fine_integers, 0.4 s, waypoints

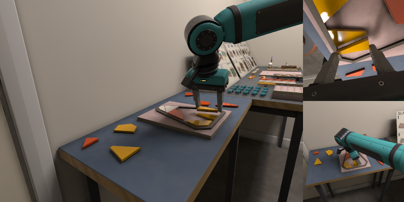R 541 366 49, 11 -35 -93, 95 30 0, 60. Camera 229 828 229, 77 -57 -29, -61 -79 -4
54085,36617,4906,16691,22745,-3173,5973

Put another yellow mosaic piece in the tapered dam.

54207,36284,4558,16999,22545,-3253,4977
